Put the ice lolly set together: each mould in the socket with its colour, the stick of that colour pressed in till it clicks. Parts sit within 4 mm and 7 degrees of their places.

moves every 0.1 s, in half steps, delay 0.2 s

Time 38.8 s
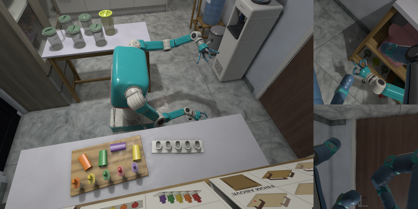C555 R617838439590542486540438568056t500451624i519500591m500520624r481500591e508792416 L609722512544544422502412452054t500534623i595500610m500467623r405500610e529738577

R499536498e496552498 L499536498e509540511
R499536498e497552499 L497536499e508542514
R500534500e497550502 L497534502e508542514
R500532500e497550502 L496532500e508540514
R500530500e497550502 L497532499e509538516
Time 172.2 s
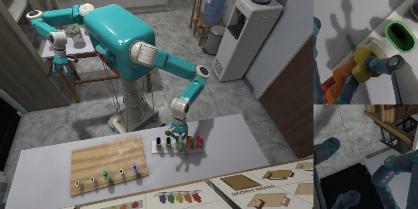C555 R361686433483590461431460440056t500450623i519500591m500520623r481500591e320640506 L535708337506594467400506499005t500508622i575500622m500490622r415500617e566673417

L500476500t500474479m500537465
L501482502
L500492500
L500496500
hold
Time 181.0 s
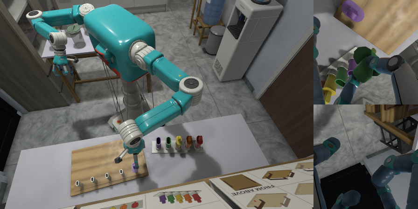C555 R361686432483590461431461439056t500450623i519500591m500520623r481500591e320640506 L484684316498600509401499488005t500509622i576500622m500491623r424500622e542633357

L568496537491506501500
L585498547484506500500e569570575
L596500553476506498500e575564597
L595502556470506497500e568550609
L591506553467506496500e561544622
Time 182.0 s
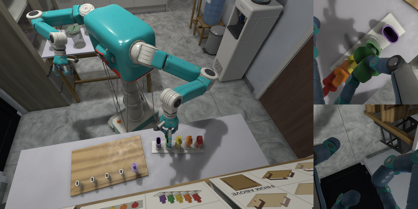C555 R361686433483590461431460440056t500450623i519500591m500520623r481500591e320640506 L521688337500596472400500499005t500509622i576500622m500491623r424500622e569660401

hold
hold
hold
hold
L499500498
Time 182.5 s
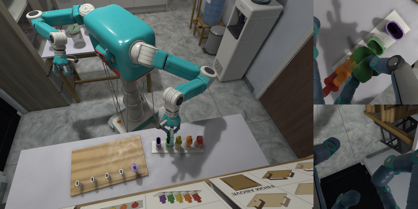C555 R361686432483590461431460440056t500450623i519500591m500520623r481500591e320640506 L522688337500596472400500499005t500509622i576500622m500491623r424500622e569660402

hold
hold
hold
L499510503499500498500
L499526503498502497500
L498538504499502494500
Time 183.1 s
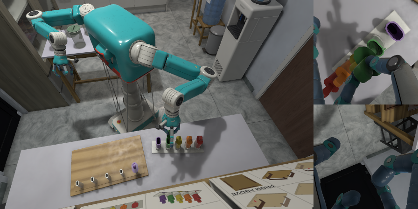C555 R361686432483590461431460440056t500450623i519500591m500520623r481500591e320640506 L522689337501596472400500499005t500509622i576500622m500491623r424500622e569660402

L498546504
L499550503501500497500
L501548502
L500542500
L500540500
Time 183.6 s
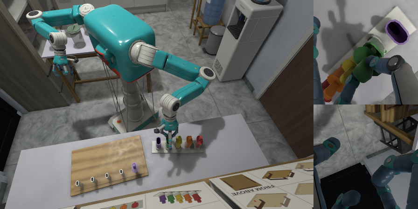C555 R361686433483590461431460440056t500450623i519500591m500520623r481500591e320640506 L521702337504596471400504499005t500509622i576500622m500490623r424500622e568664404

L503536501
L503532501500500500500
L501526502
L501520502
Lt500475480m500538464r501500500
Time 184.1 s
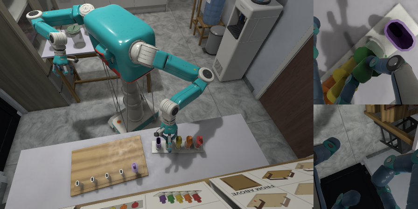C555 R361686433483590461431460440056t500450623i519500591m500520623r481500591e320640506 L521709337504595470400504500005t500508622i576500622m500490623r424500622e568667406

L503516501
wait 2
L502502499
L500490500
L499482498t500474479
L500476500
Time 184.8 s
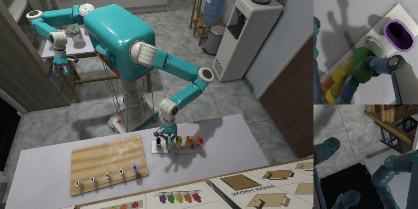C555 R361686432483590461431460439056t500450623i519500591m500520623r481500591e320640506 L521708337504596471400504499005t500509622i576500622m500490623r425500622e568666406

hold
L500492500
hold
hold
L500506500
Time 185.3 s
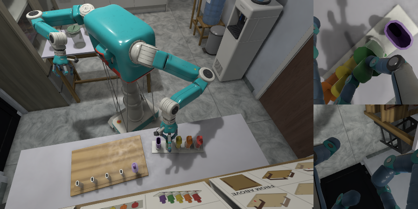C555 R361686432483590461431460440056t500450623i519500591m500520623r481500591e320640506 L521706337504596471400504499005t500509622i576500622m500490623r425500622e568665405

L502514499
L501516502
L501512502
hold
hold
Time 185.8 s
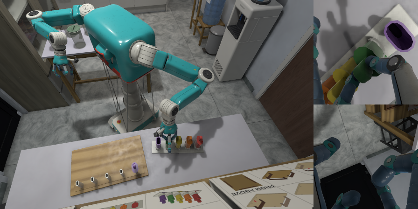C555 R361686433483590461431460440056t500450623i519500591m500520623r481500591e320640506 L521709337504596471400504499005t500509622i576500622m500490623r425500622e568666405

hold
Lt500485491m500522485
L500500500t500501500m500501500
Lt500502500m500499500
L500498500t500503500m500498500
L503488501t500503499m500497499
L500474500t500508500i506500497m500491500r494500497
L496456498t500514501i512500493m500486500r487500493
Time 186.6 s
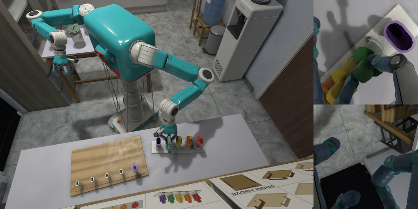C555 R361686432483590461431460440056t500450623i519500591m500520623r481500591e320640506 L521708337504596471400504499011t500512622i576500622m500488623r425500622e568666405

L486444492500498500500t500511501i516500490r487500493
L462446478500492500500r486500491
L437456463501490502500t500502500i509500493r490500493
L422470453501488502500i506500495m500499500
L415480450499488503500r496500497
